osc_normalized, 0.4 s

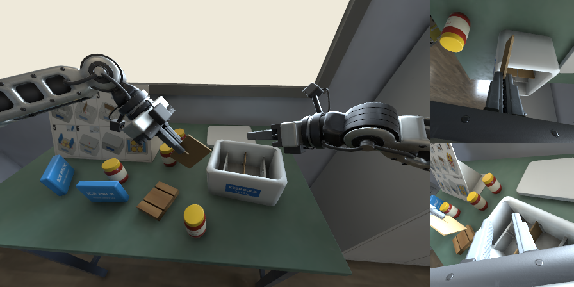R 447 -80 206, 53 69 -50, 64 -71 -30, 30. L 397 119 192, -3 -57 -82, 98 -17 9, 2. Base. Camera 125 7 438, 77 6 -64, 8 -100 0

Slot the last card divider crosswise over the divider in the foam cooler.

[-0.009, -0.018, 0.094, 0.208, -0.234, 0.320, 0.46, 0.075, -0.174, 0.161, -0.432, 0.079, 0.053, 1.00, 0.000, 0.000, 0.000]
